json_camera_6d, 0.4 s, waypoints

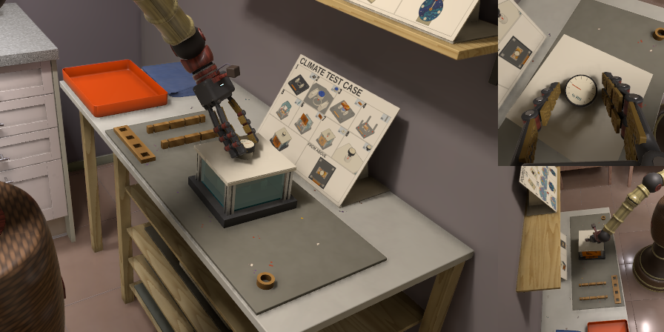R -12 -59 1387, 48 86 16, -50 42 -76, 65. Camera 836, 7 -85 -52
{"arm": {"position": [-0.012, -0.059, 1.387], "rotation": [0.720, -0.287, -0.632, -0.497, 0.422, -0.758], "gripper": 0.065}}

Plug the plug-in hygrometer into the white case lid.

{"arm": {"position": [-0.056, -0.149, 1.366], "rotation": [0.720, -0.287, -0.631, -0.497, 0.421, -0.759], "gripper": 0.065}}
